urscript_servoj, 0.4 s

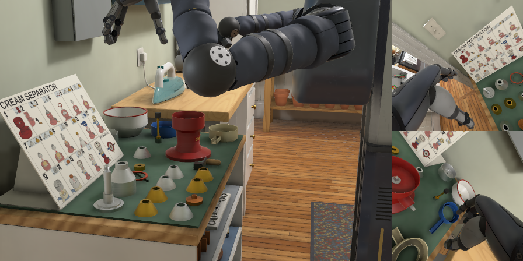R joints 65 86 -70 130 58 -61 34, 463 -342 207, 3 -16 -99, 97 25 -1, 43, tips 15 5 126, 15 82 126, 6 44 74, -10 40 65, -21 39 59. L joints 74 51 -29 119 68 -116 46, 486 273 420, 0 1 -100, -100 0 0, 96, tips 15 12 123, 21 -106 124, 4 -106 125, -13 -107 122, -28 -104 102. Torso joints 709. Base. Camera 156 1319 517, 18 -95 -27, -98 -19 0
servoj([1.1428, 1.4923, -1.2169, 2.2686, 1.0090, -1.0690, 0.5999]) # right
rq_move(140) # right
set_thumb([0.015, 0.005, 0.126]) # right
set_index([0.015, 0.082, 0.126]) # right
set_middle([0.006, 0.044, 0.074]) # right
set_ring([-0.010, 0.040, 0.065]) # right
set_little([-0.021, 0.039, 0.059]) # right
servoj([1.2932, 0.8884, -0.5054, 2.0795, 1.1849, -2.0302, 0.7956]) # left
rq_move(0) # left
set_thumb([0.015, 0.012, 0.123]) # left
set_index([0.021, -0.106, 0.124]) # left
set_middle([0.004, -0.106, 0.125]) # left
set_ring([-0.013, -0.107, 0.122]) # left
set_little([-0.028, -0.104, 0.102]) # left
set_torso([0.709])
set_base([0.000, 0.000, 0.0000])

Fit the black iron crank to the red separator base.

servoj([1.1563, 1.0036, -1.3000, 2.2751, 0.6080, -1.6024, 0.8996]) # right
rq_move(132) # right
set_thumb([0.015, 0.005, 0.125]) # right
set_index([0.015, 0.089, 0.125]) # right
set_little([-0.021, 0.039, 0.060]) # right
servoj([1.2937, 0.8897, -0.5029, 2.0800, 1.1879, -2.0311, 0.7956]) # left
set_base([0.000, 0.000, -0.0003])
